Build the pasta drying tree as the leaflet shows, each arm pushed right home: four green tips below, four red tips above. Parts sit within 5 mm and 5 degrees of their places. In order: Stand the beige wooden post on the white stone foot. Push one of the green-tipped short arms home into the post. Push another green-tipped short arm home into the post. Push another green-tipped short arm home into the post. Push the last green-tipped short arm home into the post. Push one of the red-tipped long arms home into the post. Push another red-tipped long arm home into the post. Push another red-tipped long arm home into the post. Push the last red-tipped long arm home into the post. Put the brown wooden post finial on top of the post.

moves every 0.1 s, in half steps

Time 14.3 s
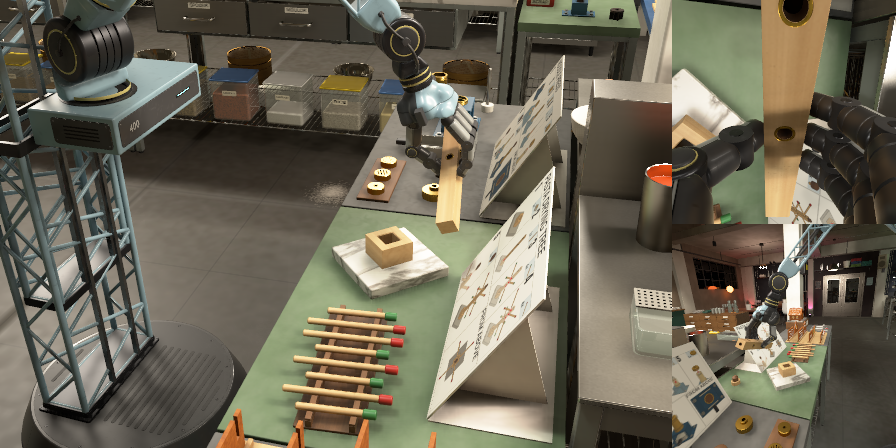C531 R553667584539592499590462478028t500473675i530525678m500525678r470525678e443524579

R465496488455440501500
R467494492456438503500
R469494490456438506500
R470492488458436507500
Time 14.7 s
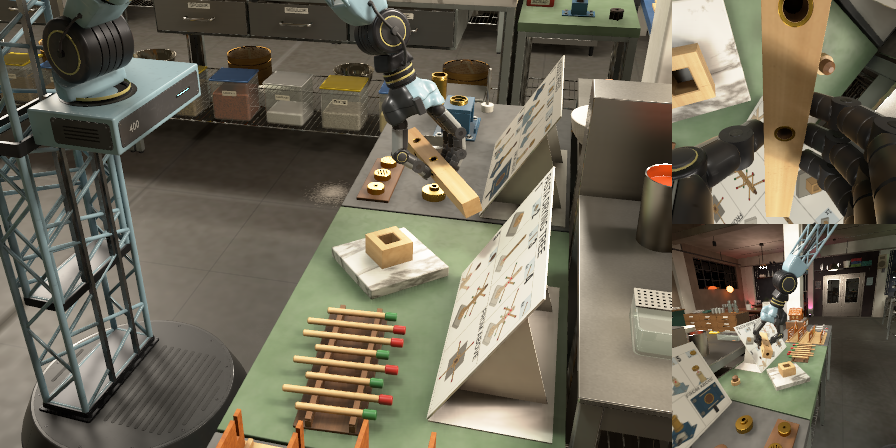C531 R546666582539591488588467533028t500473675i530525678m500525678r470525678e441519588

R471490487461436509500
R473486486463436510500
R473486486463434510500
R476486485465434511500e477490488
